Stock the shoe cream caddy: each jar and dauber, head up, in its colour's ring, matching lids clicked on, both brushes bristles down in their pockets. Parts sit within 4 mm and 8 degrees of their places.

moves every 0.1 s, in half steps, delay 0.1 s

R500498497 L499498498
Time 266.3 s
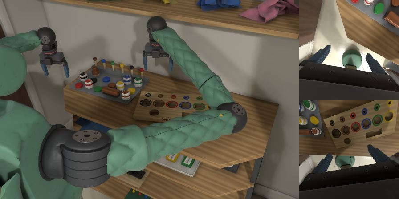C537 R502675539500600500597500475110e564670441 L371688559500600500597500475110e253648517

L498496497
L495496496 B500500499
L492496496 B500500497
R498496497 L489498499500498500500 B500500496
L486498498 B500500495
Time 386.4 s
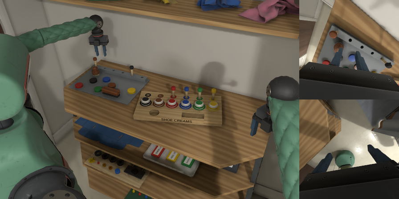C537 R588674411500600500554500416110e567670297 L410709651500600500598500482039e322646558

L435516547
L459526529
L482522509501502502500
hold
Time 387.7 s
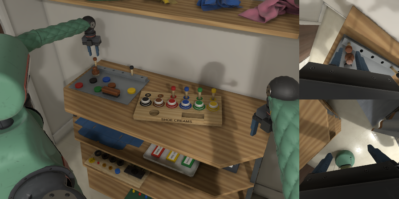C537 R588675411500600500554500416110e566670297 L401714658500600501598500481039e322647558

L498520494
L496534495
L498536497
L500530497
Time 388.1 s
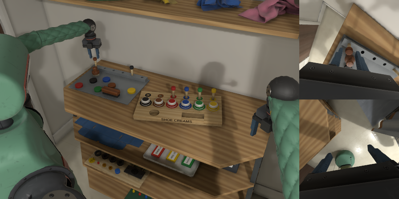C537 R588674411500600500553500416110e567670297 L400721658500600501598500481039e322648558

L500518497
hold
hold
hold
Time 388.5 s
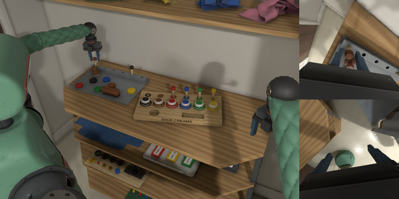C537 R588674411500600500554500416110e566670297 L400724658500600501598500481039e323648558

L500496497500500500481
hold
hold
hold
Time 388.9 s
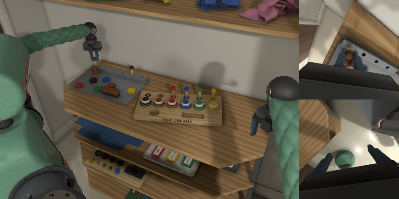C537 R588675411500600500553500416110e566670297 L400724658500600501598500481024e323648558

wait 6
L498496497
hold
hold
hold
L498486497
L498474497
L500462497
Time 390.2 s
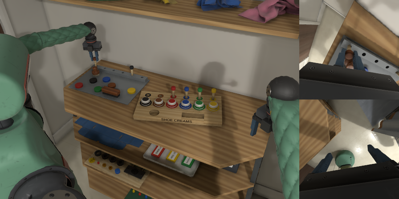C537 R588675411500600500553500416110e567670297 L400722658500600501598500481024e322648558

L504456495
L520454480
L542458460
L565468440
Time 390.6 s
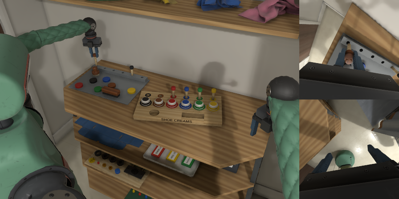C537 R588674411500600500553500416110e566670297 L404714654500600501598500481024e321647557

L577480430
L583488424
L584490422e526500510
L584490422e533498513
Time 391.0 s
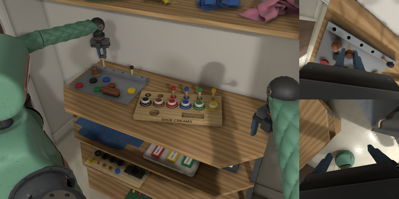C537 R588675411500600500553500416110e567670297 L421712640499600501598501481024e323647558

L585490424
L587492423
L587492423
L586494421
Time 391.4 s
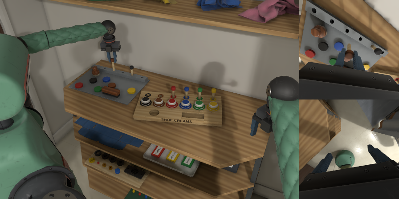C537 R588675411500600500554500416110e567670297 L438710624500600501598501481024e328647560

L583496424
L583496424e556504517
L584494425
L585494424
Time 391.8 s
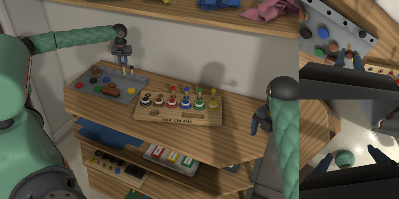C537 R588675411500600500553500416110e567671298 L456710609500600501598500481024e337648563

L584498422
L584500422
L586500421e577510514
L585500424499498498500e581504513
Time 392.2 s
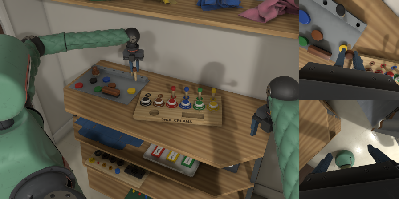C537 R588675411500600500553500416110e567670298 L473711594500600501598501481024e349649565

L587500423
L585502424
L584504422
L583504424
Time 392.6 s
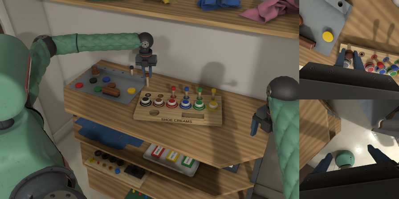C537 R588675411500600500553500416110e567670298 L491712578500600500598500482024e364651567

L579506429e590512502
L560516446e573512499
L534524466e552516498
L512520483e532514498
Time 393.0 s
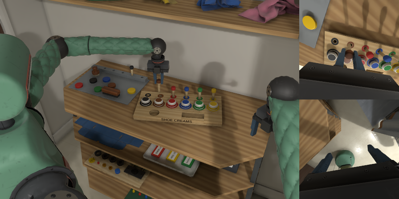C537 R588675411500600500554500416110e567670298 L503716567500600500598500482024e376653567

L504506495
hold
L499496498
hold
L498500497
